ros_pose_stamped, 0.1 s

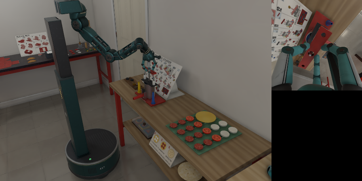R 467 -372 260, 4 2 -100, -100 0 -4, 35, tips 0 -31 153, 20 11 150, -20 12 151. Base. Camera -345 -1714 906, 40 79 -46, 88 -48 -5
pose: {position: {x: 0.4673, y: -0.3724, z: 0.2605}, orientation: {x: -0.707, y: 0.706, z: -0.008, w: 0.020}}
gripper: {position: 0.0351}
thumb: {thumb_x: 0.0000, thumb_y: -0.0314, thumb_z: 0.1529}
index: {index_x: 0.0199, index_y: 0.0115, index_z: 0.1504}
middle: {middle_x: -0.0201, middle_y: 0.0116, middle_z: 0.1508}
base: {forward: 0.0000, left: 0.0000, turn_left: 0.000}

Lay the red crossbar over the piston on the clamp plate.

pose: {position: {x: 0.4663, y: -0.3715, z: 0.2554}, orientation: {x: -0.707, y: 0.707, z: -0.008, w: 0.020}}
gripper: {position: 0.0200}
thumb: {thumb_x: 0.0000, thumb_y: -0.0125, thumb_z: 0.1453}
index: {index_x: 0.0179, index_y: 0.0015, index_z: 0.1484}
middle: {middle_x: -0.0181, middle_y: 0.0016, middle_z: 0.1478}
